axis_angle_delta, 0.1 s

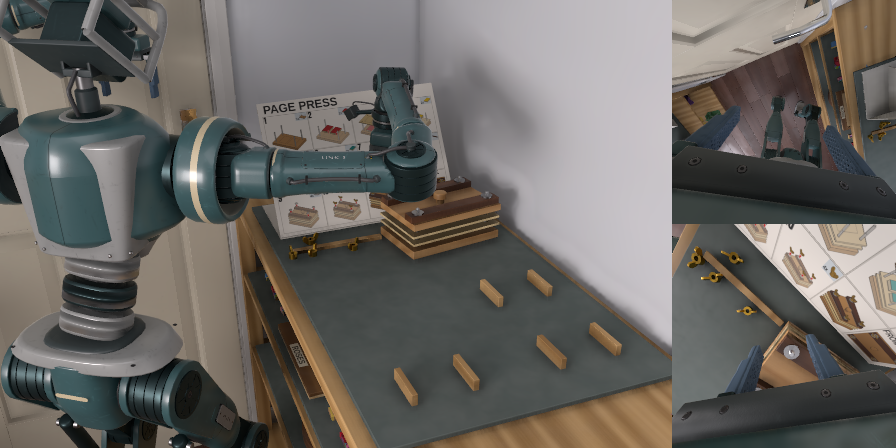R 385 -423 139, -3 9 -100, 100 0 -3, 58. L 389 150 310, 0 0 -100, 0 -100 0, 110. Base. Camera -982 -743 708, 86 27 -43, 28 -96 -4

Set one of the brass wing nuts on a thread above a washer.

right position: -3.3 4.1 -0.5; rotation: 0.20 0.06 0.98 9.7
base: 0.0 0.0 0.0
